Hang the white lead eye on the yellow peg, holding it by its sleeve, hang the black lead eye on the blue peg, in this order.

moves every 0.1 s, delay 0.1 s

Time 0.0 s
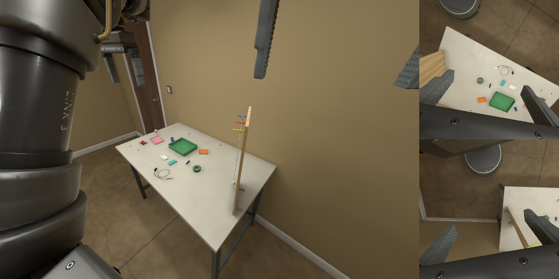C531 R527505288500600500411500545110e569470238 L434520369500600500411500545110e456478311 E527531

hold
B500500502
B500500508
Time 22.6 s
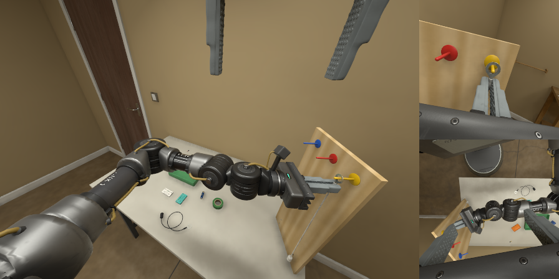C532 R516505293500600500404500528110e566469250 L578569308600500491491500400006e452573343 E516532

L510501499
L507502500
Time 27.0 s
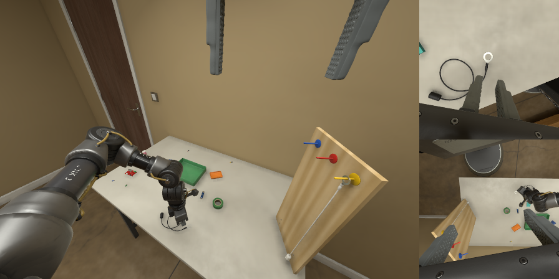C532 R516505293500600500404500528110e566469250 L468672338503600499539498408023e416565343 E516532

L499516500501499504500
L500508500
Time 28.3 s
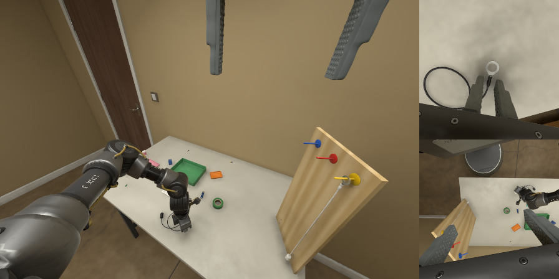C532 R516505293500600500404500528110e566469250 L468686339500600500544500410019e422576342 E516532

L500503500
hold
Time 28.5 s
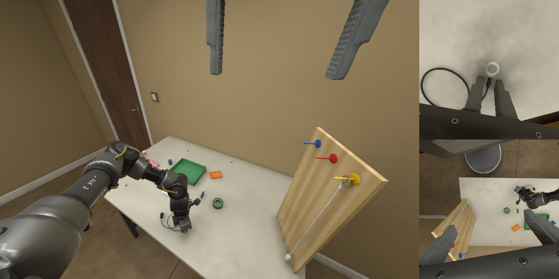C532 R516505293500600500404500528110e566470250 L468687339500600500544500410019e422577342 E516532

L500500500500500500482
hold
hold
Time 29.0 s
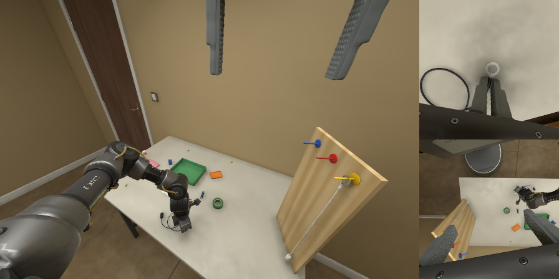C532 R516505293500600500404500528110e566469250 L468687339500600500544500410006e422577342 E516532

hold
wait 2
L500495500
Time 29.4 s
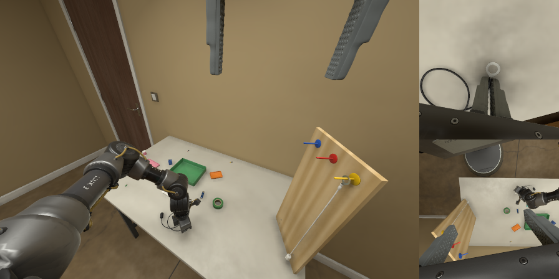C532 R516505293500600500404500528110e566469250 L468687339500600500544500410006e422577342 E516532

L500489500e499489502
L499478501500500499500e497480503
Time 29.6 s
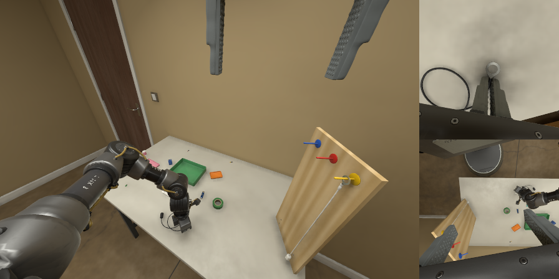C532 R516505293500600500404500528110e566469250 L468685339500600500544500410006e422576342 E516532

L498468501e490476502
L493458503500501497500e476470499
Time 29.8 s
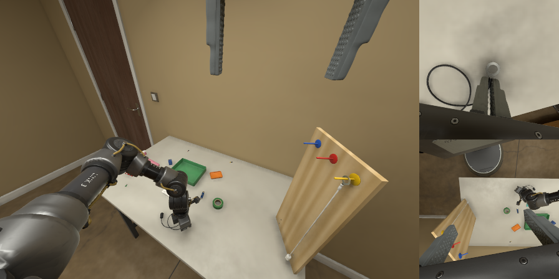C532 R516505293500600500404500528110e566469250 L468680340501600500544500410006e420571343 E516532

L486452505499502495500e462467494
L478448508499503492500e448462488
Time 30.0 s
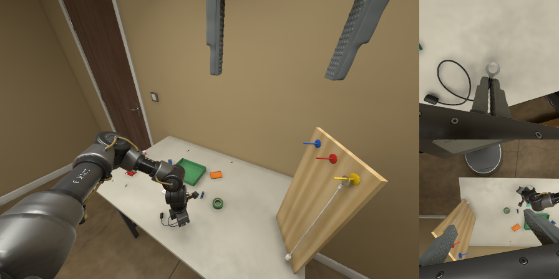C532 R516505293500600500404500527110e566469250 L465671340504600500543499410006e413565342 E516532

L473443511499504489500e440461479
L470442512499504488500
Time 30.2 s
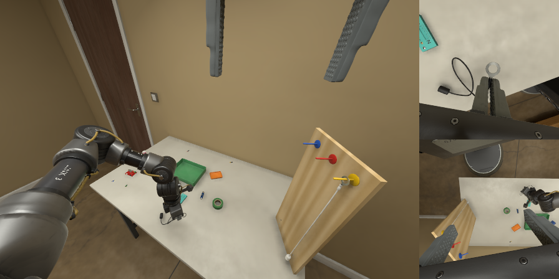C532 R516505293500600500404500527110e566469250 L460660343511599500540495409006e402557338 E516532

L470441512499504488500
L470441512499504488500
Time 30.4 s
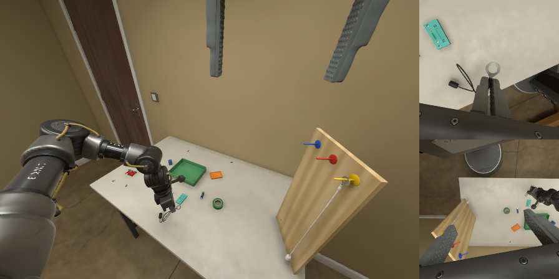C532 R516506293500600500404500528110e566469250 L454648345519598499537492408006e389551332 E516532

L470440512499504488500
L470440513500504488500
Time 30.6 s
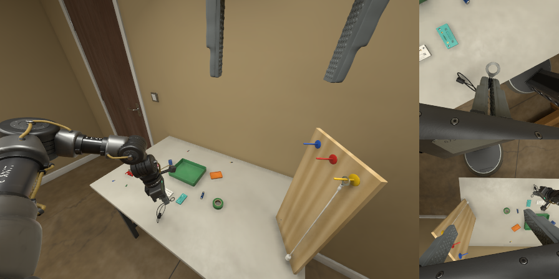C532 R516506293500600500404500528110e566469250 L448636347527596498534488407006e378547324 E516532

L470441513500504488500
L471440512500504488500
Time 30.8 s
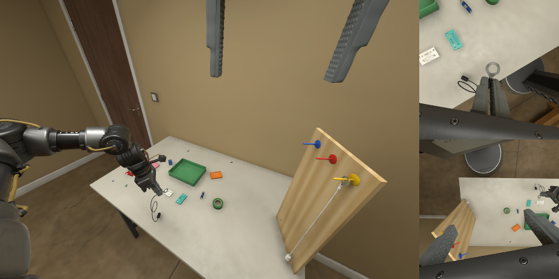C532 R516506293500600500404500528110e566469250 L442625350535594498530486406006e370544316 E516532

L474440511500504488500e478490471
L482439509500504488500e484489477
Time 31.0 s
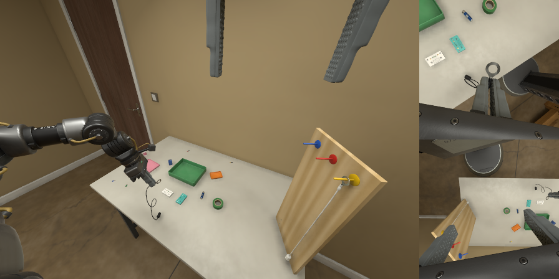C532 R516505293500600500404500527110e566469250 L437613352543590497526484405006e365543309 E516532

L490439506500504488500e490488483
L499440503501504489500
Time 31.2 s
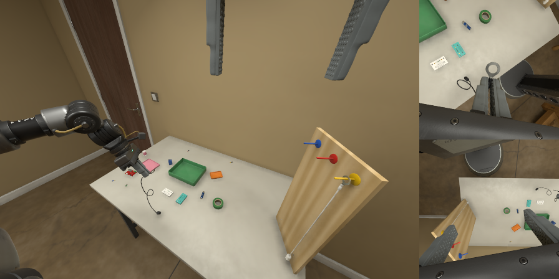C532 R516505293500600500404500528110e566469250 L435600353550586496522483404006e363540305 E516532

L506443501501503489500
L514448499501503489500
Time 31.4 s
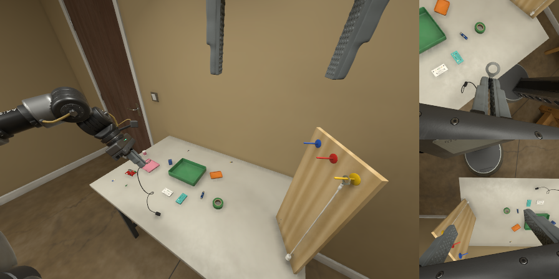C532 R516505293500600500404500528110e566470250 L435589353556583496519482403006e362538304 E516532

L520452499501503489500
L526458499501504489500
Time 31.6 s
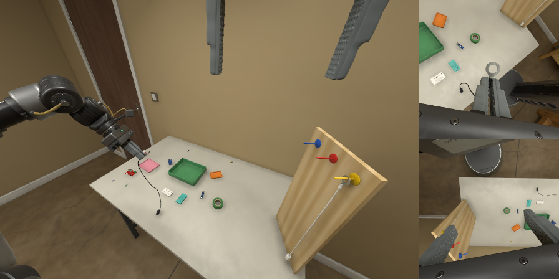C532 R516505293500600500404500528110e566470250 L439579353562578495516482403006e362536303 E516532

L532462499501503488500
L539468498501503488500
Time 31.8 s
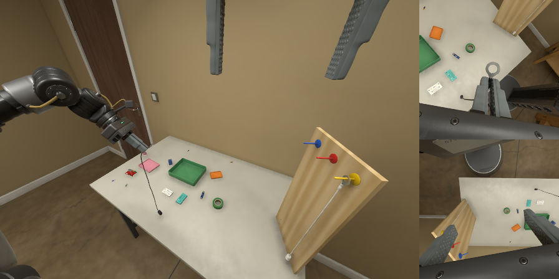C532 R516505293500600500404500528110e566470250 L445572353568573494512481403006e363535304 E516532

L545473497502503488500
L551480497502503487500e507499509
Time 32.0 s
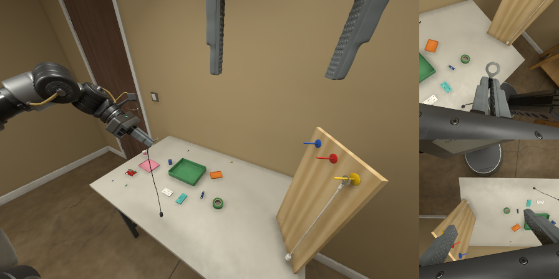C532 R516505293500600500404500528110e566470250 L453566352573568493508482402006e365535306 E516532

L556485497502502487500e509501512
L562491496502502487500
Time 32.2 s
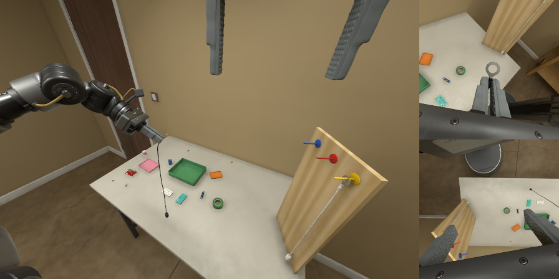C532 R516505293500600500404500527110e566469250 L464563352578562493505482402006e367534308 E516532

L567494496502502487500
L570497496502502486500
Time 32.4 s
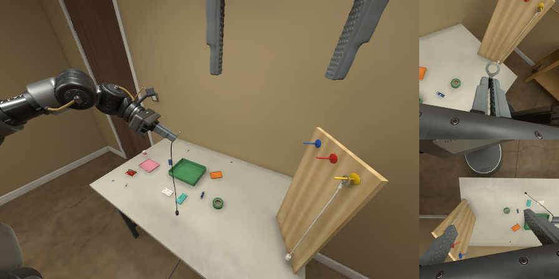C532 R516505293500600500404500528110e566470250 L477561351583556492502483401006e370535313 E516532

L571499496503502486500
L570500496503501487500e533507531
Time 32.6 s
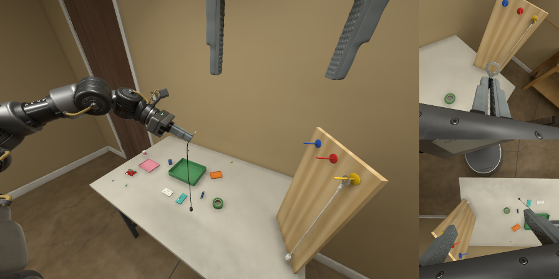C532 R516505293500600500404500528110e566469250 L491561350587548492499485401006e376537319 E516532

L569500496503501487500e538505531
L570500496503501487500
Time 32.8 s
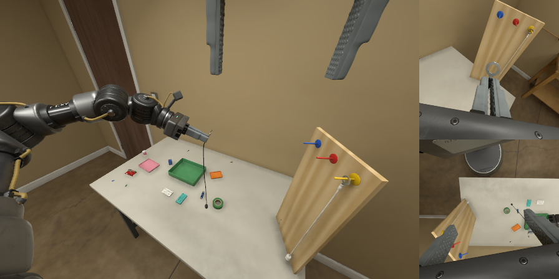C532 R516505293500600500404500528110e566469250 L504561349591541491497487401006e383538326 E516532

L570501497503501487500
L570503497503501487500
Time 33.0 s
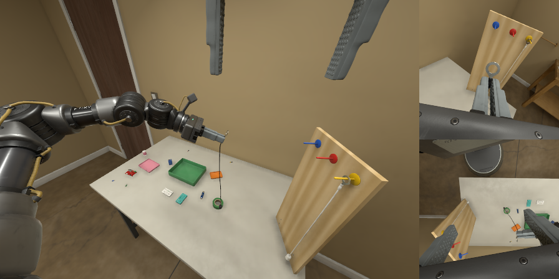C532 R516505293500600500404500528110e566470250 L518561349594533491494489401006e392540332 E516532

L568505497503500487500
L564506497502500488500
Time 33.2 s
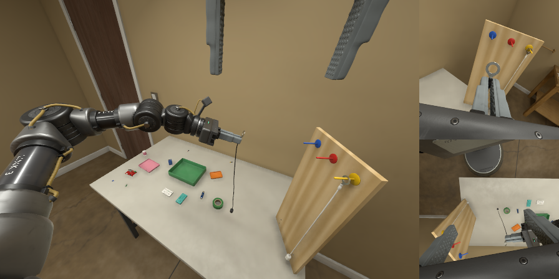C532 R516505293500600500404500528110e566469250 L531562348596525491493492401006e403544338 E516532

L560506497502500488500e549521519
L554507497503500489500e549522515
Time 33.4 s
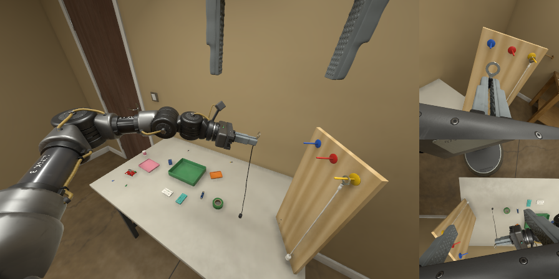C532 R516505293500600500404500528110e566469250 L543563347598518490491493401006e413548342 E516532

L549508497503499491500
L543508497502499492500
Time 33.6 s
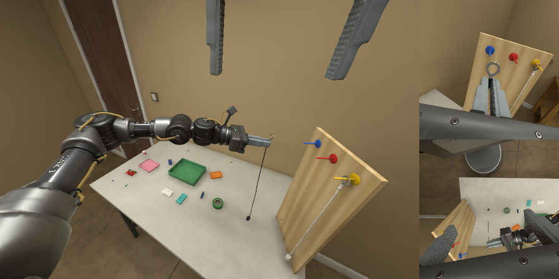C532 R516505293500600500404500527110e566469250 L553564347599512491491496400006e421553344 E516532

L539508498502499493500
L533508499501500494500
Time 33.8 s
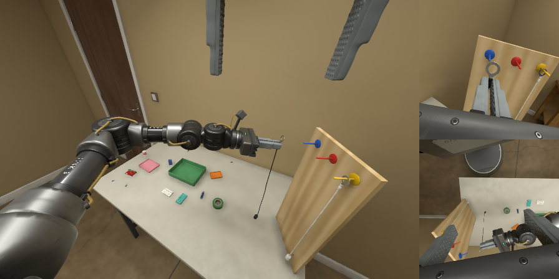C532 R516505293500600500404500527110e566469250 L561566346599507491491498400006e429557345 E516532

L528507499501500495500
L522506499501500496500
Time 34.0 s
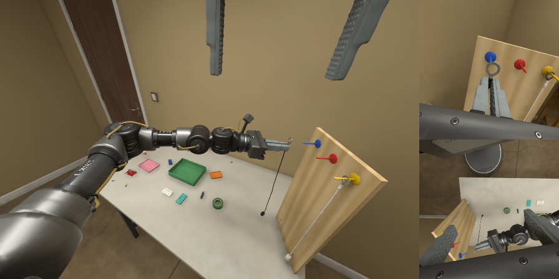C532 R516505293500600500404500528110e566469250 L567567346599504491491498400006e435560346 E516532

L517505498501499497500
L511503499501499497500
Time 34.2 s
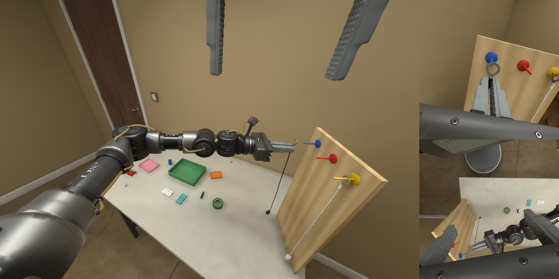C532 R516505293500600500404500528110e566469250 L571568346600502491491499400006e438562346 E516532

L506502499
L503501500
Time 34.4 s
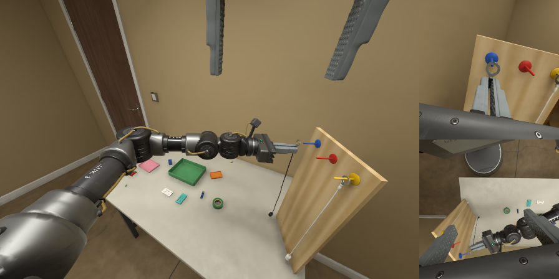C532 R516505293500600500404500528110e566469250 L572569346600500492492500400006e440564345 E516532

hold
hold
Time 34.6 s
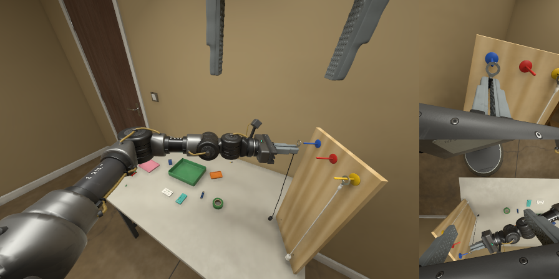C532 R516505293500600500404500528110e566469250 L572569346600500492492500400006e440564345 E516532

hold
L501500499
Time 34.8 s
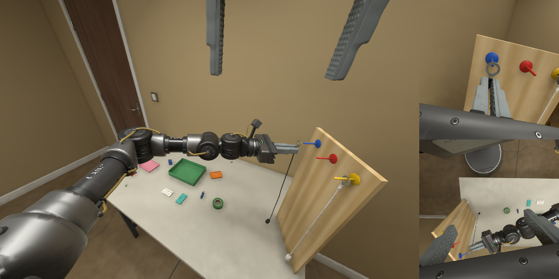C532 R516505293500600500404500528110e566469250 L572569346600500492492500400006e440564345 E516532

L503500499
L505500499
